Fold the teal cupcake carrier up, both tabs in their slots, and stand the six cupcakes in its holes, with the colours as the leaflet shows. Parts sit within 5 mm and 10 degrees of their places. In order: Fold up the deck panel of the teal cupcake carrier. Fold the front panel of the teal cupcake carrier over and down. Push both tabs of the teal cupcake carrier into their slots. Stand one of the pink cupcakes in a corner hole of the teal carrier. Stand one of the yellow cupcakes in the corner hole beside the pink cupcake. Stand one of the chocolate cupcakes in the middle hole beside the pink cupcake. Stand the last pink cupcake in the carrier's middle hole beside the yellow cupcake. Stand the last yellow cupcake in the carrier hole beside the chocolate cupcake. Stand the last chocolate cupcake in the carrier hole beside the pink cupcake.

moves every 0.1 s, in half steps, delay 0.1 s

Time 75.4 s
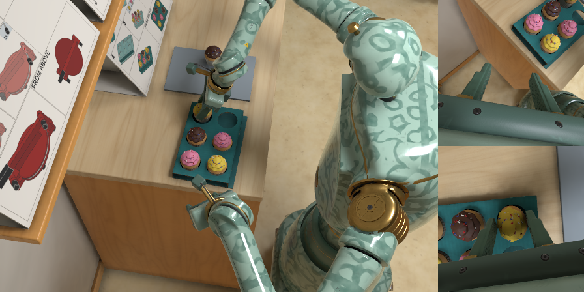C558 R496818476462593503508500600046e551745535 L499794392473579555590500544060e545765298

R503518501500500500518
hold
R500504500
hold
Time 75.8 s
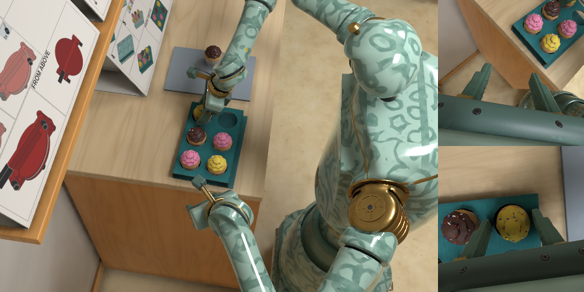C558 R496820476462593503508500600064e550746535 L499794392473579555590500544060e545765298

hold
hold
R507454502500502500506
R514414510500504500500
R521414537500508500500
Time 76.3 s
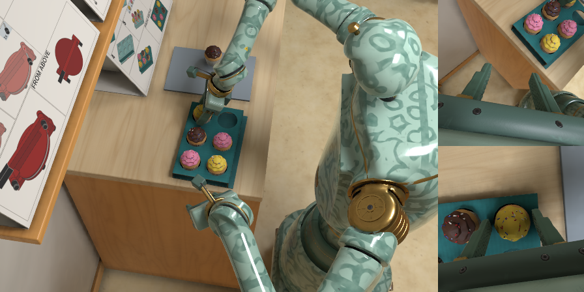C558 R496817477462593503509500600069e551744536 L499794392473579555590500544060e545765298

R524440568500512500500
R524470591500514500500
R525492604500514500500e576496548
R524502608502514499500e580506547
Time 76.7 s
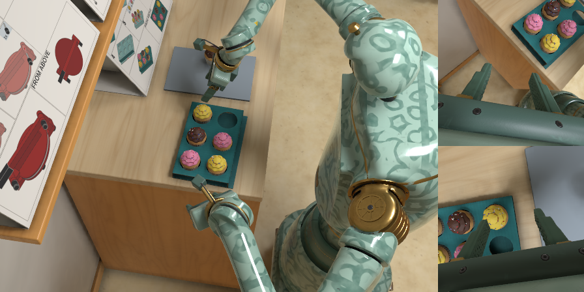C558 R501804489462592506516501599070e563738544 L499794392473579555590500544060e545765298

R525502606502514499500e580512540
R525504606499516498500e579512534
R524502607500516500500
R524502607502516499500
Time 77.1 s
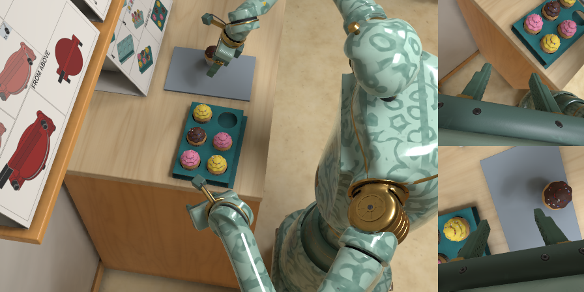C558 R505804513463593510527501596070e580740554 L499794392473579555590500544060e545764298

R521502601502514499500
R513502561500508500500
R506500521
R503498501502502499500
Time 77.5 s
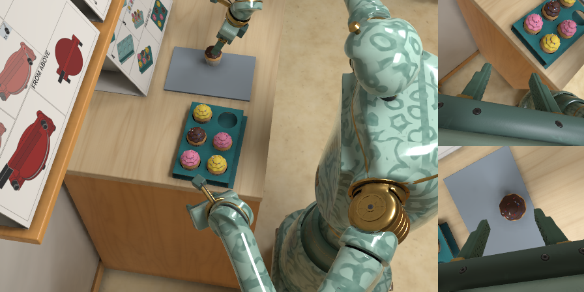C558 R509805532464593513535501594070e593743557 L499794392473579555590500544060e545764298

hold
R499500498
R498506501
R487534505
